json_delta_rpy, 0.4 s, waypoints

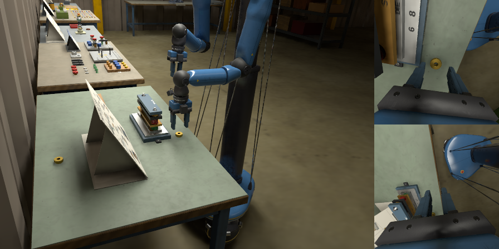R 293 -116 200, 11 5 -99, -97 24 -9, 26. L 461 156 56, 0 0 -100, -97 23 0, 55. Base. Camera 1240 1159 691, -57 -69 -44, -79 61 5

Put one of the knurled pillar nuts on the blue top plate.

{"right": {"rotation": {"roll": -0.1, "pitch": 0.1, "yaw": 0.0}}, "left": {"position": {"x": 2.1, "y": -0.4, "z": -39.6}, "rotation": {"roll": -0.5, "pitch": -0.1, "yaw": 0.0}, "grip": 0.49}, "base": {"forward": 0.1, "left": 0.0, "turn_left": 0.0}}
